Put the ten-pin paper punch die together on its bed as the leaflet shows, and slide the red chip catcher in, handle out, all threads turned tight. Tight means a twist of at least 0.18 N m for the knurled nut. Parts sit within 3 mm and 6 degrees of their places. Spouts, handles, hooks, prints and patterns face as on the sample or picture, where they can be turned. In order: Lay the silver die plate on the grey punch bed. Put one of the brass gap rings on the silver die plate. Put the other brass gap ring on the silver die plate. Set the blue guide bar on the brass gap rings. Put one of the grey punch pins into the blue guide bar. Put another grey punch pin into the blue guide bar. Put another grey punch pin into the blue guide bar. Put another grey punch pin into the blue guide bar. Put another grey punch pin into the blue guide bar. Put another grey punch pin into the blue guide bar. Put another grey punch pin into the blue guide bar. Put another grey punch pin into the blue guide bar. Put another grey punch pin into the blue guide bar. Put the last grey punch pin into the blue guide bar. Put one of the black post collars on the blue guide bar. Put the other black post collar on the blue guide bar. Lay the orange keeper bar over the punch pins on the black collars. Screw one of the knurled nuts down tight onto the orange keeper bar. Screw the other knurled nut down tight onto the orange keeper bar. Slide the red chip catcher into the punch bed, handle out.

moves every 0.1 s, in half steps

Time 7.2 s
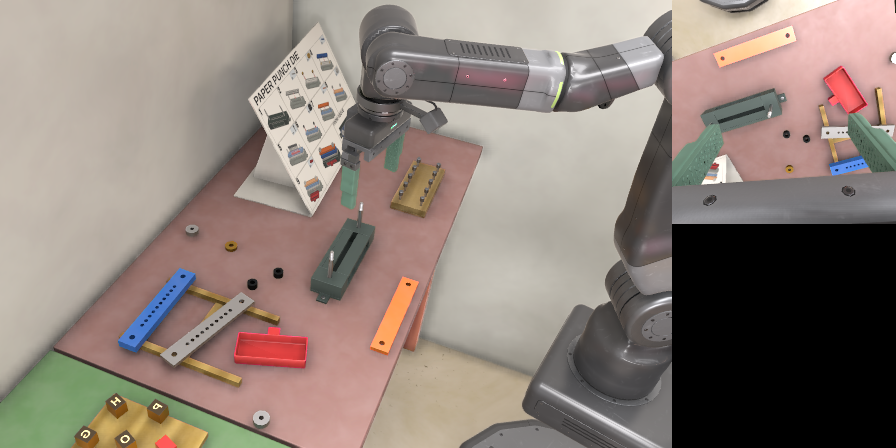C540 R521650450500600500444500417110e612583435

R502498501
B503504500
B510513500
B519525500
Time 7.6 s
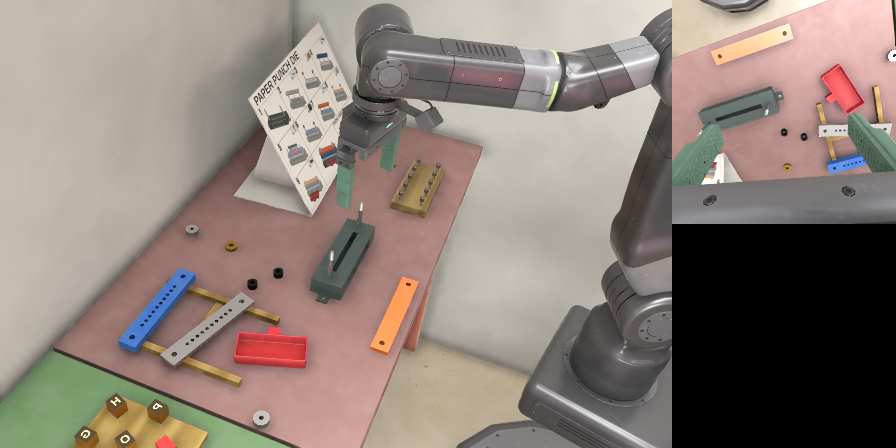C540 R518650449500600500444500417110e609583435

B527536500
B533543501
B535546501
B532543501
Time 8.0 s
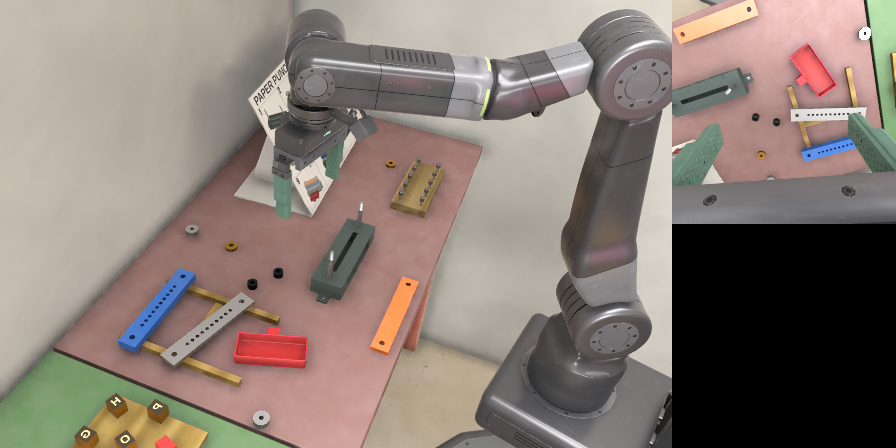C540 R495650441500600500444500417110e589583428

B527536500
B520526500
B511514500
hold
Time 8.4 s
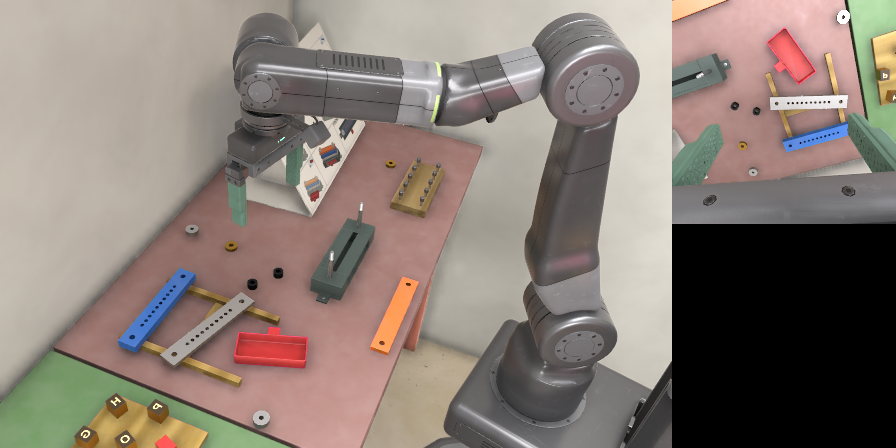C540 R483650437501600500444500417110e575583423

hold
hold
hold
hold
